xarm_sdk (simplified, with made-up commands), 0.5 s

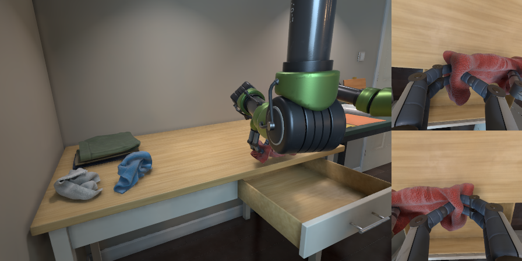R 448 -123 892, 14 -1 -99, 8 -100 2, 4, tips 0 -10 142, 12 11 145, -12 11 145. L 436 10 890, 14 -15 -98, 6 -99 16, 9, tips 0 13 143, 12 -14 145, -12 -11 144. Base. Camera -201 533 1184, 90 -36 -26, -38 -92 -5
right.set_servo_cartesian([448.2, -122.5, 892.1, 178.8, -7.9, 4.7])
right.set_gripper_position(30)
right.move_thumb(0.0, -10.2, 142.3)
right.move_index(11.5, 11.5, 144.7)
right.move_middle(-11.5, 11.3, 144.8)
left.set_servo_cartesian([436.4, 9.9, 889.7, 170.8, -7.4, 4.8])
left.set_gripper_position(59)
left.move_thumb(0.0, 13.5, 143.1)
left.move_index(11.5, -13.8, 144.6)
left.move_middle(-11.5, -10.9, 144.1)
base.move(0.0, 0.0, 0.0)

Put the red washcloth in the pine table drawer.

right.set_servo_cartesian([383.0, -141.9, 870.5, 179.6, -15.3, 1.3])
right.set_gripper_position(0)
right.move_thumb(0.0, 9.3, 132.0)
right.move_index(11.5, -4.1, 137.6)
right.move_middle(-11.5, -4.2, 137.7)
left.set_servo_cartesian([378.4, -6.6, 870.2, 165.6, -14.5, 1.4])
left.set_gripper_position(0)
left.move_thumb(0.0, -7.7, 132.2)
left.move_index(11.5, 1.6, 138.7)
left.move_middle(-11.5, 3.1, 138.2)
